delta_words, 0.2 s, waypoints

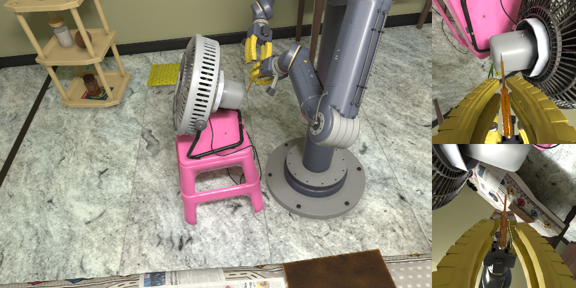R 87 786 1111, -15 46 -88, 82 56 15, 35. L 73 820 1062, -54 68 50, -82 -55 -14, 9. Camera 1589, -7 74 66, 100 10 0

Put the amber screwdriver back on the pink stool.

R left 3 down 8 near 15 close 1 L right 0 close 9
